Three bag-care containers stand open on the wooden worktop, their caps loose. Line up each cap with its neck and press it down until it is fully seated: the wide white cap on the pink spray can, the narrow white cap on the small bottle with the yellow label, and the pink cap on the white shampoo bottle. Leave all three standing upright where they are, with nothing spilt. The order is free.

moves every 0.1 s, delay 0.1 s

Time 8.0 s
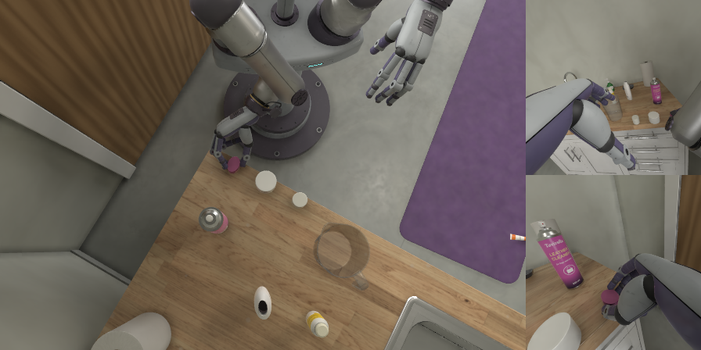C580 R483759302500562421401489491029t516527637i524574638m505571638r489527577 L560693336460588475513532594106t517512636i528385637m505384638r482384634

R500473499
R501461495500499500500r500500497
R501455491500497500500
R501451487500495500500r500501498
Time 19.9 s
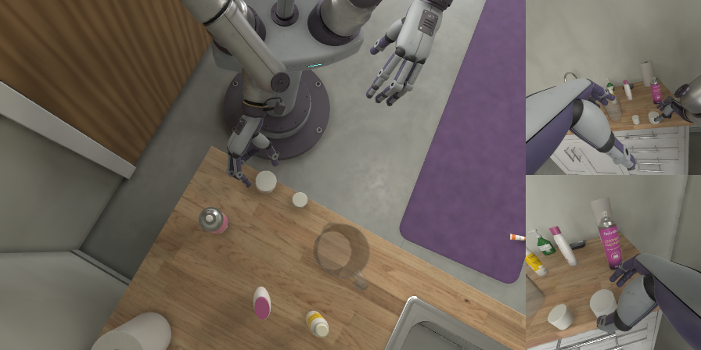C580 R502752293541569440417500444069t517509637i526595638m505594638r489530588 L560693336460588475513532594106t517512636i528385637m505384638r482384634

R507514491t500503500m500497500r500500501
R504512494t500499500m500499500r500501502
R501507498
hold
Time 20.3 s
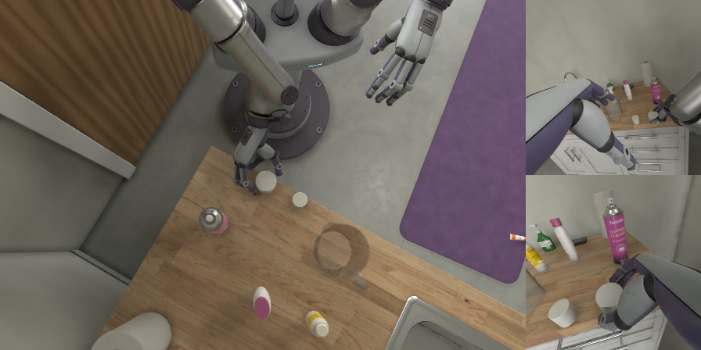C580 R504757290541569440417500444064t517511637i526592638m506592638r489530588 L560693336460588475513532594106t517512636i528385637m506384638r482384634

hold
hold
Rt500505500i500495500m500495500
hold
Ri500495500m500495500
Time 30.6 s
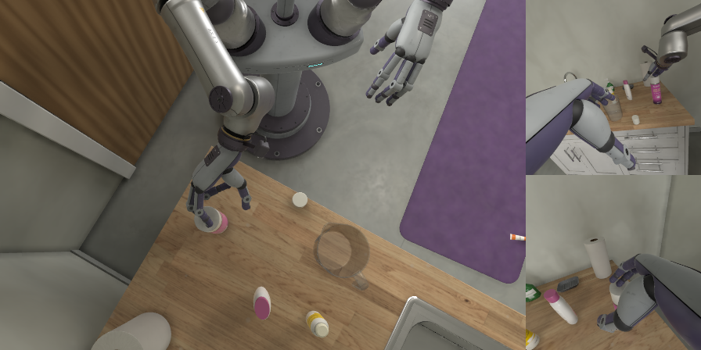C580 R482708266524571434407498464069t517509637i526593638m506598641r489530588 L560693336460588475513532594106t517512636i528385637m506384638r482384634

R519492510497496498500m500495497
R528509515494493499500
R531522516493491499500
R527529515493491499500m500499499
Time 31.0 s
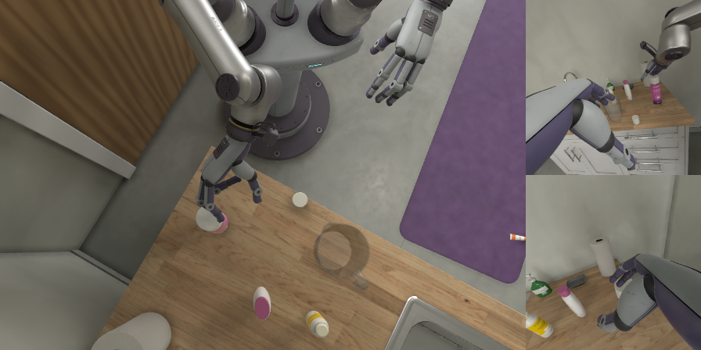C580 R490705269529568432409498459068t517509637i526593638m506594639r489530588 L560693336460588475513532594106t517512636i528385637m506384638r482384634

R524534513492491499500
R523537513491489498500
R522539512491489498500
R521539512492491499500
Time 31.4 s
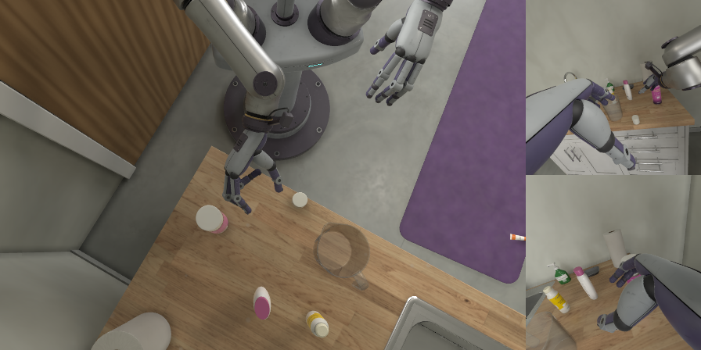C580 R504721276542557430417493444067t517509637i526593638m506593638r489530588 L560693336460588475513532594106t517512636i528385637m506384638r482384634

R522540512492491499500
R520538511492491499500
R519534509493492499500
R517529508494493499500
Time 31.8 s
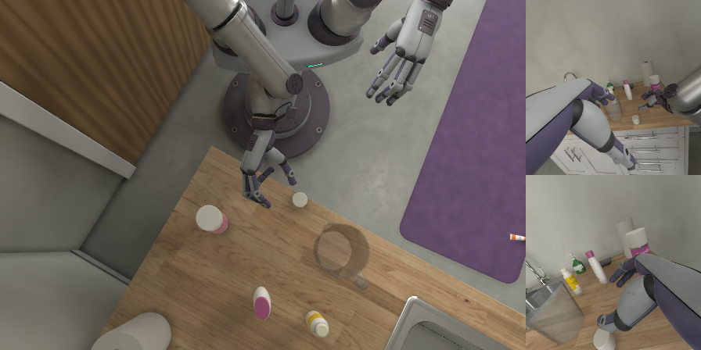C580 R512737280552550430425487435067t517509637i526593638m505593638r489530588 L560693336460588475513532594106t517512636i528385637m505384638r482384634

R514524507495495499500
R511520506496496499500
R507512503497497499500
R503505501
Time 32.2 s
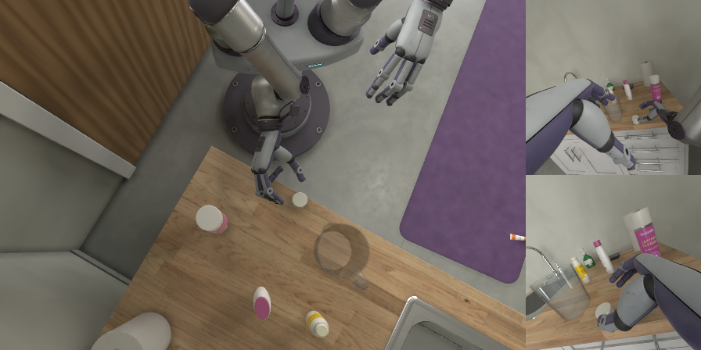C580 R519748284558543431430483430067t517509637i526593638m506593638r489530588 L560693336460588475513532594106t517512636i528385637m506384638r482384634

hold
hold
R505507495t500505500i500495500m500495500
R511514490
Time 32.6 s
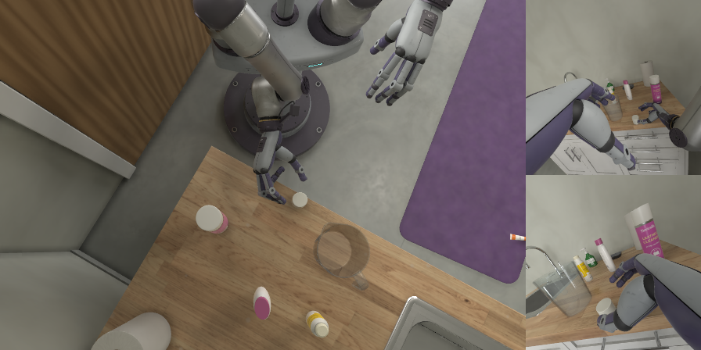C580 R520749284559542432431483429067t517509637i526593638m505593638r489530588 L560693336460588475513532594106t517512636i528385637m506384638r482384634

R513517488t500505500i500495500m500495500
R511516489t500504500i500495500m500495500
R508515492t500504500
R505512495t500504500
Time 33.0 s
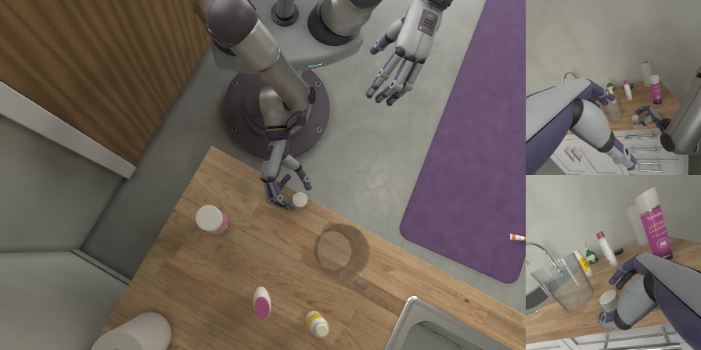C580 R525756279559542432431483429054t517515637i526586638m505586638r489530588 L560693336460588475513532594106t517512636i528385637m506384638r482384634

R502507498t500503500i500498500m500498500r500500499
Rt500501500i500499500m500499500r500500501
Ri500501500
R500500500i500501500m500501500r500500501
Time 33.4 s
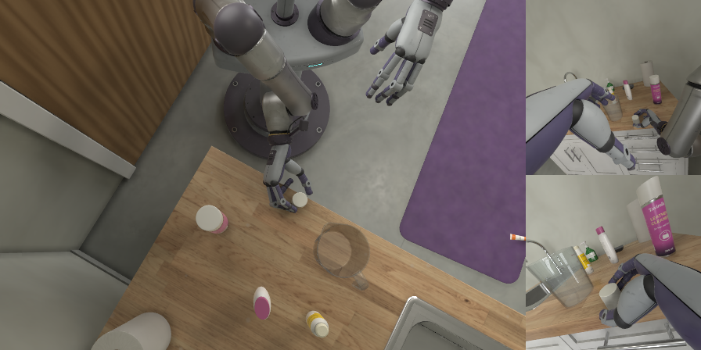C580 R526759278559542432431483430049t517518637i525584638m505584638r489530589 L560693336460588475513532594106t517512636i528385637m505384638r482384634

Rt500502500i500497500m500498500
Rt500505500i500495500m500495500
Ri500495500
Rt499505500i500495500m500495500
Rt499504500i500495500m500495500
Rt500504500i500495500m500495500
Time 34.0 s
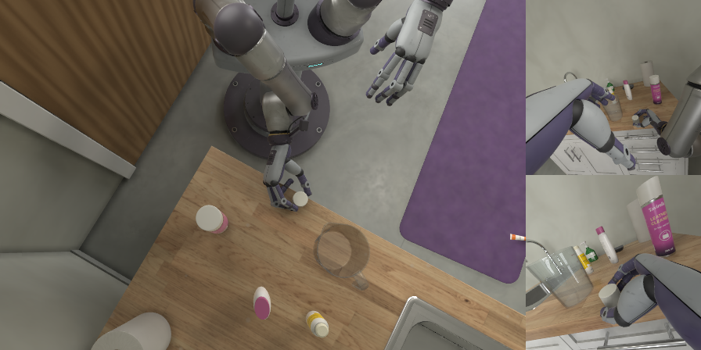C580 R526759278559542432431483430039t517523637i525579638m506579638r489530589 L560693336460588475513532594106t517512636i528385637m505384638r482384634

Rt500499500i500500499m500495500
Rt500501500i500499500m500499500
Rt500507498i500497499m500499499r500500498
Rt501512497i500494499m500498498r500499495
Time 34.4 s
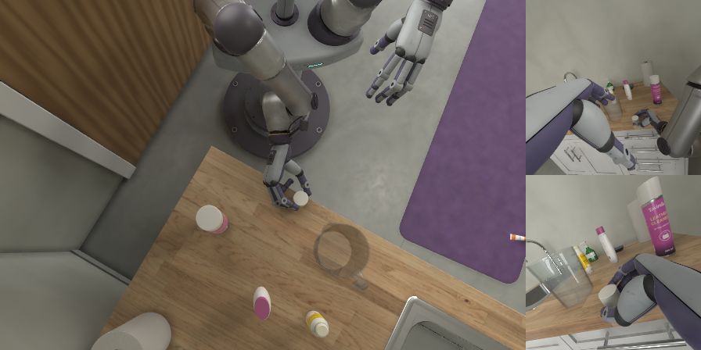C580 R526759278559542432431483430036t517523637i525577638m505574638r489530589 L560693336460588475513532594106t517512636i528385637m506384638r482384634

Rt501514497i499493499m500495498
Rt501512498r500499495
Rr500499495
Rr500499495
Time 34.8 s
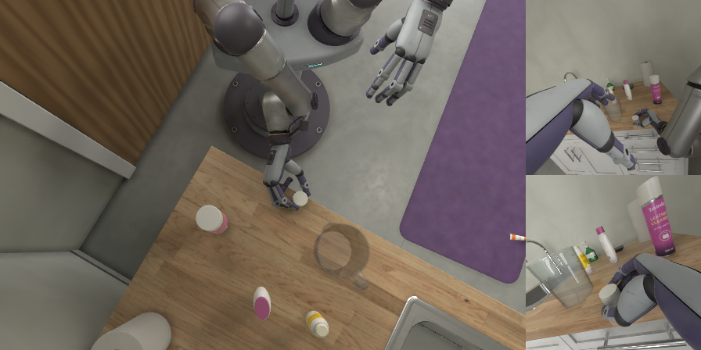C580 R526759278559542432431483430033t517526636i525576638m505574637r489529583 L560693336460588475513532594106t517512636i528385637m505384638r482384634

Rr500499495
R500498500t500511498r500499495
R500487500r500499495
R500475499r500500495
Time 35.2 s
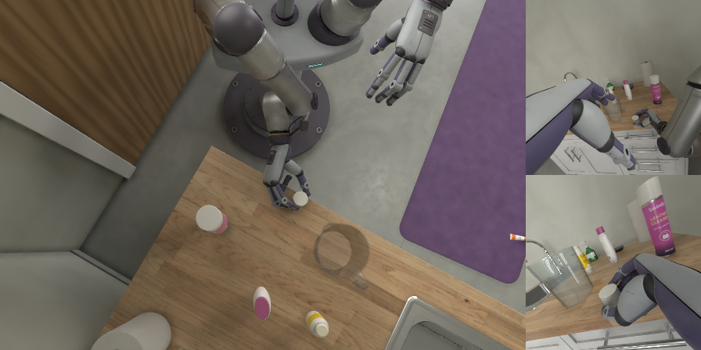C580 R526759278559542432431483430033t517526637i525576638m505574637r489528577 L560693336460588475513532594106t517512636i528385637m505384638r482384634

R500466493
R500460487t501511498r500500497
R500457482500501500500
R499457478
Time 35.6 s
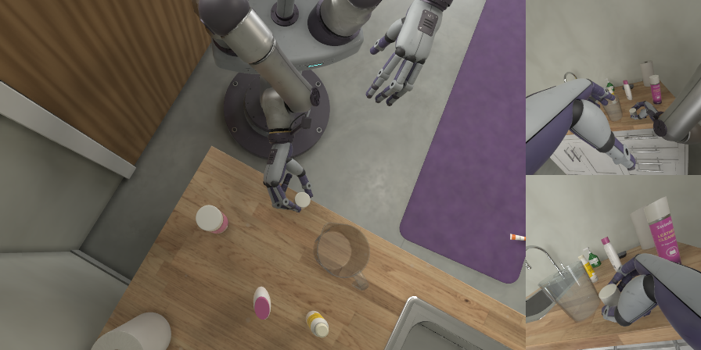C580 R526744275559542431431483430033t516526637i525576638m506574637r489528572 L560693336460588475513532594106t517512636i528385637m506384638r482384634

R499457475
R499458474501501500500
R499462470
R499466466500501500500
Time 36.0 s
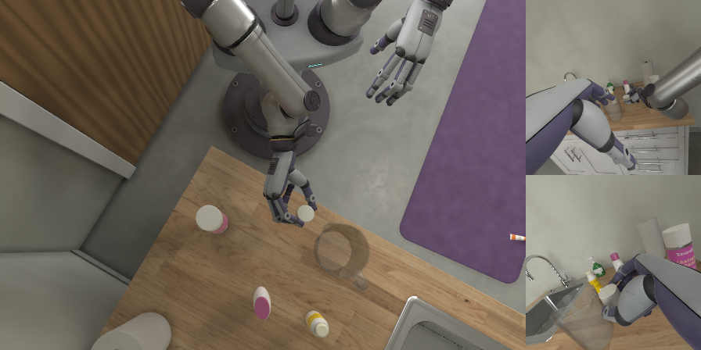C580 R526726264558543431430483431032t516526637i525576638m506574637r489528571 L560693336460588475513532594106t517512636i528385637m505384638r482384634

R498474460
R499481456
R498490453500501500500
R498494451
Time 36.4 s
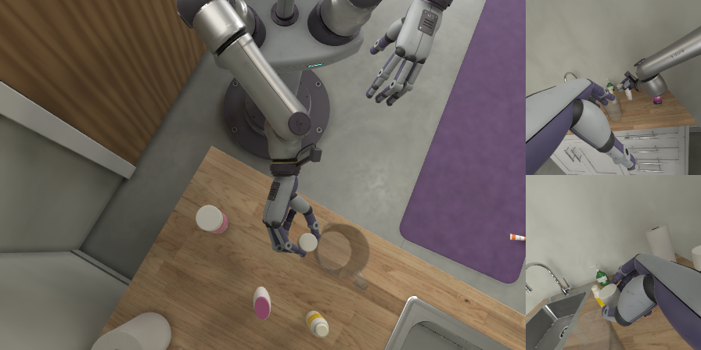C580 R525713245557543430429483432032t516526637i525576638m506574637r489528571 L560693336460588475513533594106t517512636i528385637m505384638r482384634

R498497452500501500500
R498498453
R499499457500501500500
R499499463
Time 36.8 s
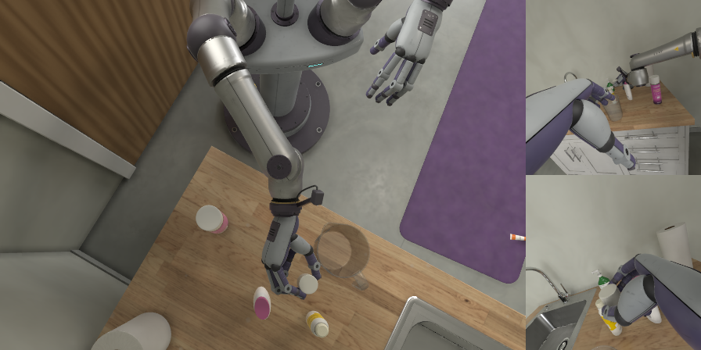C580 R524710224556543429428483433032t516526637i525576638m506574637r489528571 L560693336460588475513533594106t517512636i528385637m506384638r482384634

R499500469
R499501474
R500500484
hold
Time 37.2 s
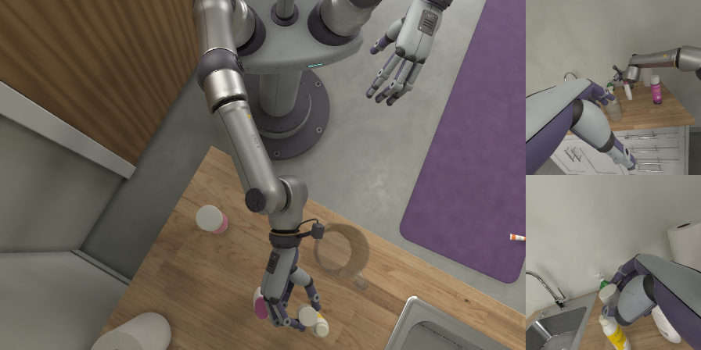C580 R523710211555543429428483433032t516526637i525576638m505574637r489528571 L560693336460588475513533594106t517512636i528385637m506384638r482384634

R500500499
hold
hold
hold
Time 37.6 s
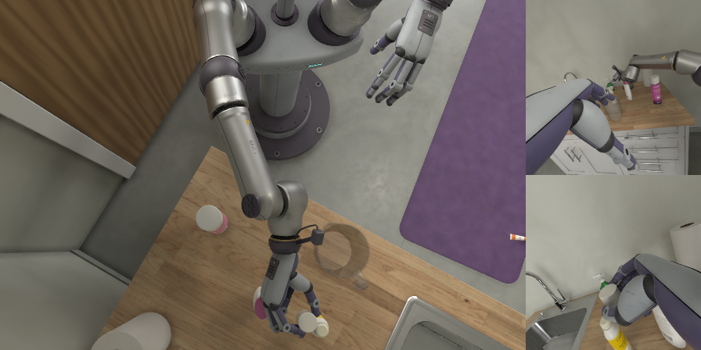C580 R523710211556543429428483433032t516526637i525576638m506574637r489528571 L560693336460588475513532594106t517512636i528385637m506384638r482384634

R507505496498501499500
R513511491497500499500
R516514488497500499500
R515513488497500499500
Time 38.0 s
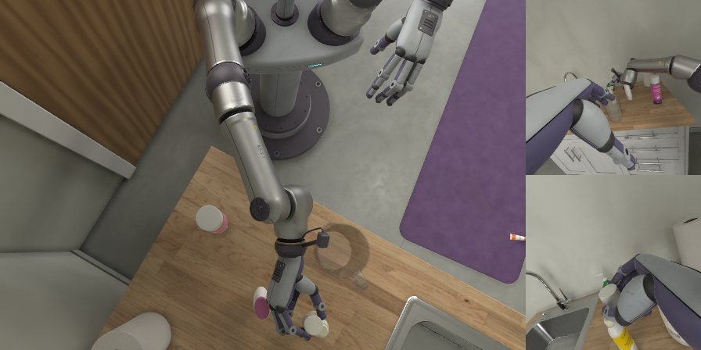C580 R527713208556541428427482434032t516526637i525576638m505574637r489528571 L560693336460588475513532594106t517512636i528385637m506384638r482384634

R516513489
R511510491
R507510494
R504510497
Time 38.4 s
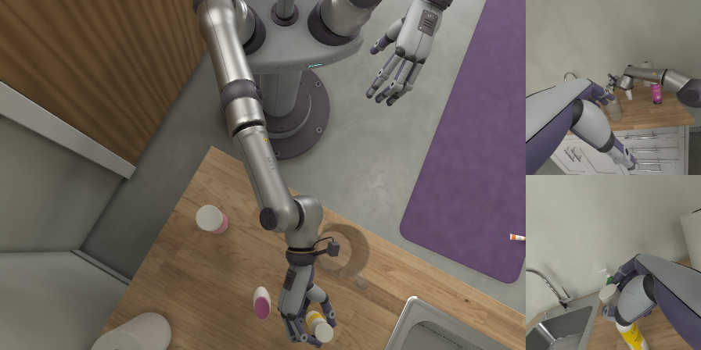C580 R533718204556539427427481434032t516526637i525576638m506574637r489528571 L560693336460588475513532594106t517512636i528385637m506384638r482384634

R501510498501500500500
R500510499502500500500
R500509499503500501500t502511498i499493498m500496499r500500499
R501510500
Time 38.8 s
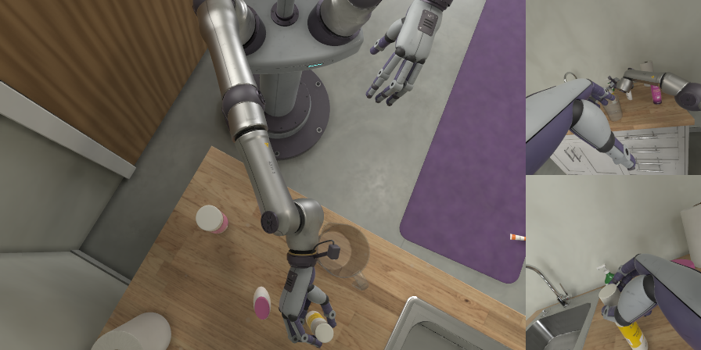C580 R533722203556540428427482434033t516526637i525576638m505574637r489528571 L560693336460588475513532594106t517512636i528385637m506384638r482384634

R500511500502500500500
R500510500503500500500
R500511499
R500509500
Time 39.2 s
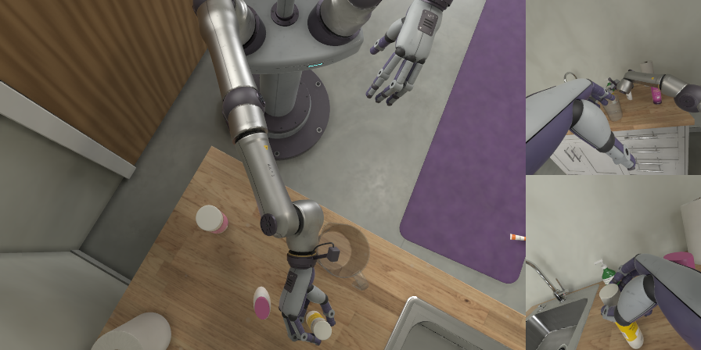C580 R533727203556544429427484433033t517525637i525575638m506575637r489528570 L560693336460588475513532594106t517512636i528385637m505384638r482384634

R500505500
hold
hold
hold
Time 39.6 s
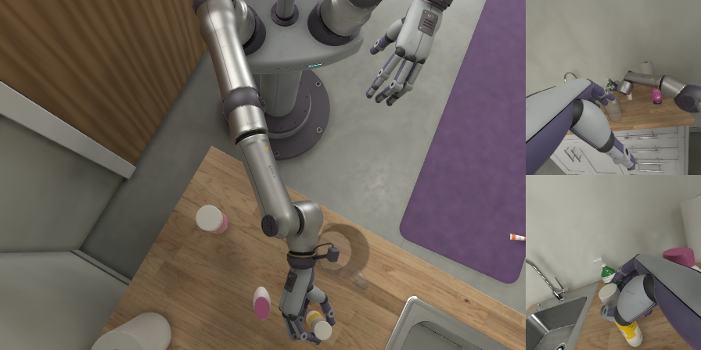C580 R533729203556544429427484433033t518525637i525575638m506574637r489528570 L560693336460588475513532594106t517512636i528385637m506384638r482384634

R500502500
R500504500
hold
Rt498511498
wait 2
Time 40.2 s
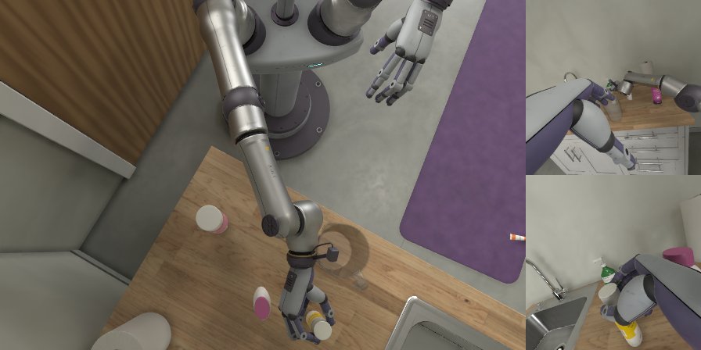C580 R533729203556543429427484433033t518526637i525575638m505574637r489528570 L560693336460588475513532594106t517512636i528385637m506384638r482384634

R500501500t499506499i500497499m500498499
R500500500t501500500i500501500m500499500
Rt500499500m500501500
Rt500498500i500501500m500502500
Rt500498500i500502500m500503500
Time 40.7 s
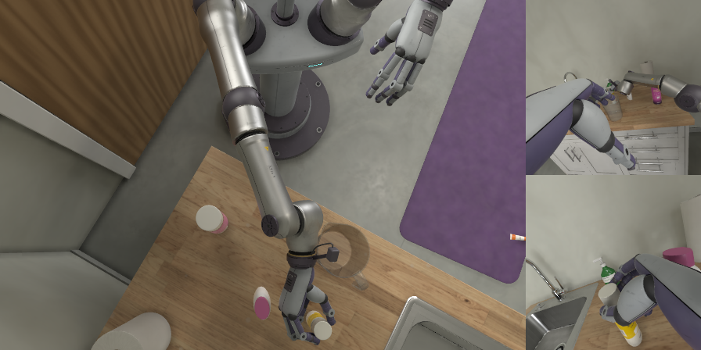C580 R533729203556544429427484433036t519524637i525577638m506576638r489528570 L560693336460588475513532594106t517512636i528385637m506384638r482384634

Rt500497500i500503500m500503500
Rt499494500i501507500m500508500r500500507
Rr500501510
Rt498497500r500501510
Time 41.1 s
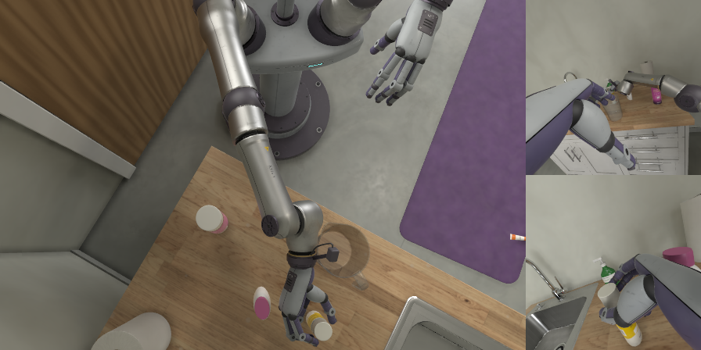C580 R533729203556544429427484433046t518519637i525582638m505582638r489528574 L560693336460588475513532594106t517512636i528385637m506384638r482384634

Ri500502500r500502510
R500494500499500498500r500502508
R500485500498499495500r500502506
R499479500497499494500
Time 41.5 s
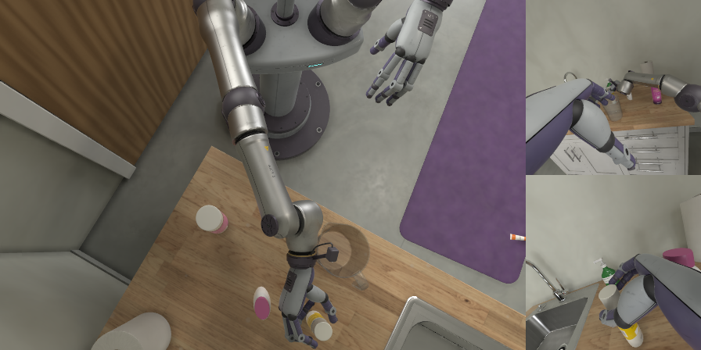C580 R533727203557542429427485433051t517518637i526585638m505585637r489530586 L560693336460588475513532594106t517512636i528385637m505384638r482384634

R499477500496500493500
R501480501497499493500
R504485504500497494500
R506492506503496496500
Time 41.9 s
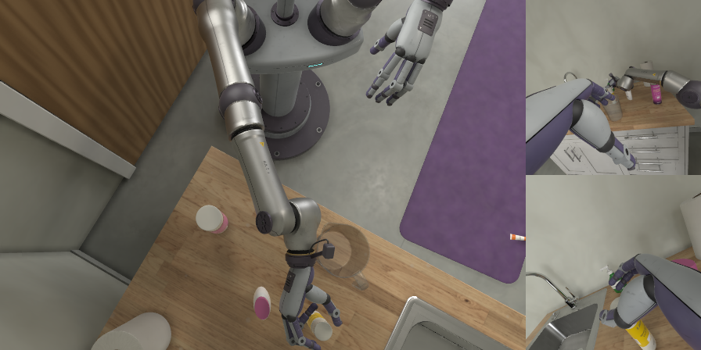C580 R534717204563533429428491432051t517518637i526585638m506585637r489531588 L560693336460588475513532594106t517512636i528385637m505384638r482384634

R509495509505495498500
R509499509506495499500
R508501507506495499500
R505504505505496499500
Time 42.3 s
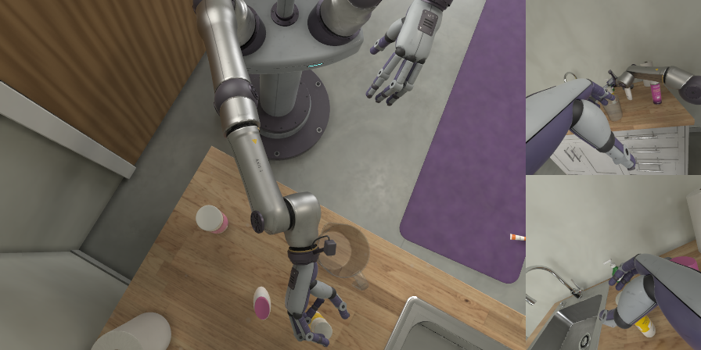C580 R538716207568536435432497427051t517518637i526585638m505585637r489531588 L560693336460588475513532594106t517512636i528385637m506384638r482384634

R503507504
R502510502
R501510501
R500509500
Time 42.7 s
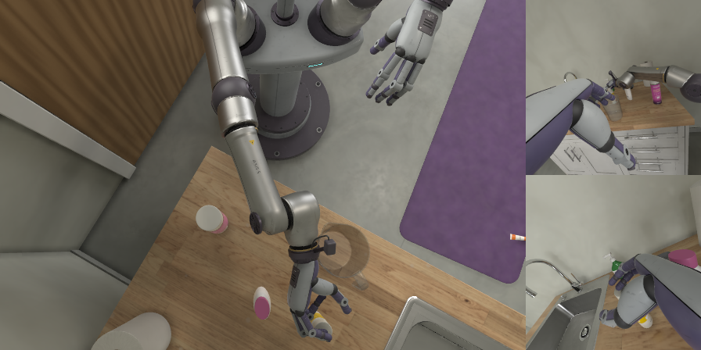C580 R539719209570537438434500425051t517518637i526585638m505585637r489531588 L560693336460588475513532594106t517512636i528385637m506384638r482384634

R500512500
R500513500m500501501
hold
hold
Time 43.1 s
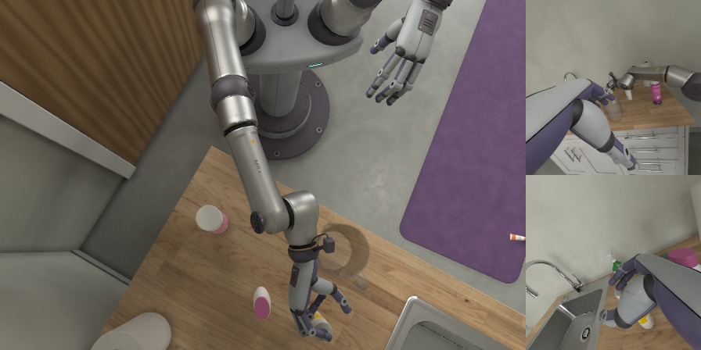C580 R539719209570535438434498425051t517518637i526585638m506585637r489531588 L560693336460588475513533594106t517512636i528385637m506384638r482384634

hold
R499516500
R499521500
R499525500
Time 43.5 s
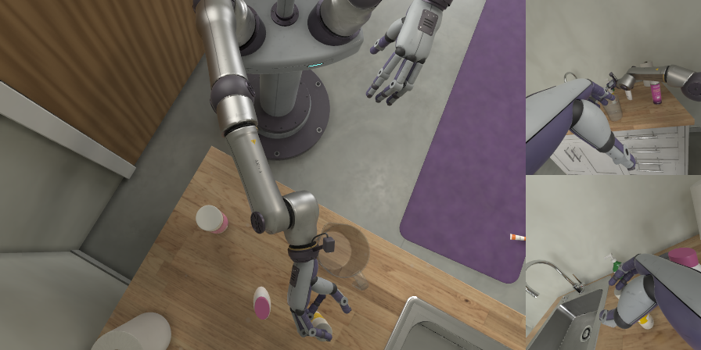C580 R539720209570534437434497425051t516518637i526585638m505586638r489531588 L560693336460588475513533594106t517512636i528385637m505384638r482384634

R499529500
R499532500
R499534499
R499535499m500500501
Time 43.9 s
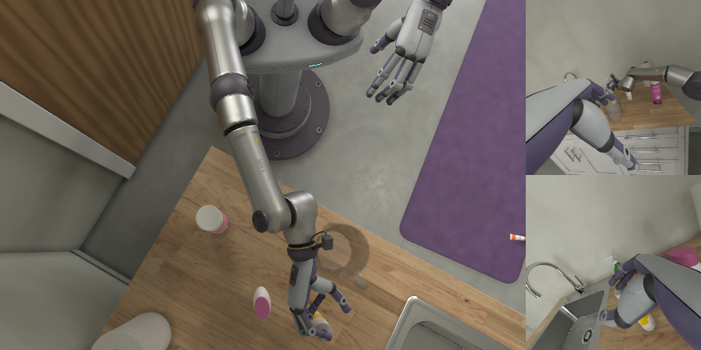C580 R539720209570533437435495425051t516518637i526585638m505585637r489531588 L560693336460588475513533594106t517512636i528385637m506384638r482384634

Rm500500501
R500534500
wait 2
R499535500m500501502
R499537500
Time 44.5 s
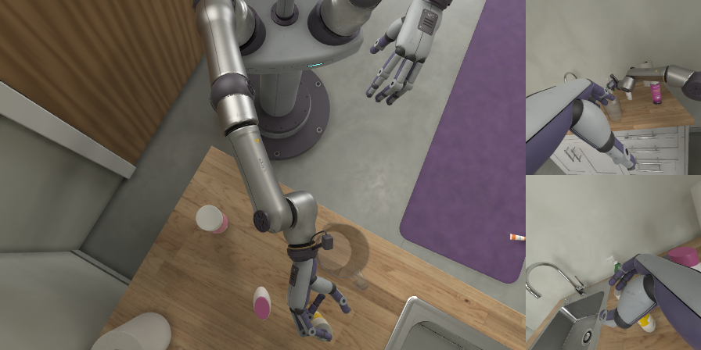C580 R539720209570532436434494425051t516518637i526585638m506585637r489531588 L560693336460588475513533594106t517512636i528385637m505384638r482384634

hold
hold
R500525500
R500513500m500502502
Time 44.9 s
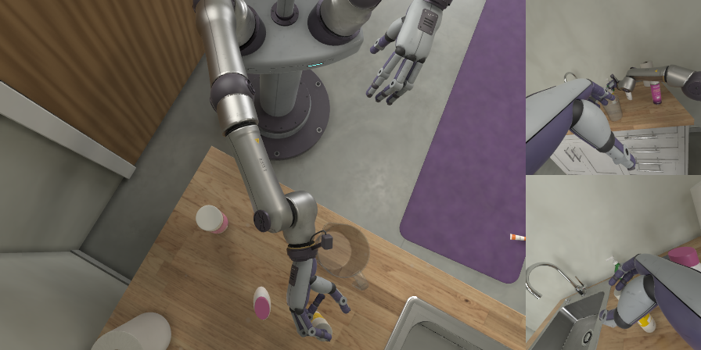C580 R539720209570532436434494425051t516518637i526585638m505585638r489531588 L560693336460588475513533594106t517512636i528385637m505384638r482384634

R500502500
R500491501
R499480503
R497473508m500500499
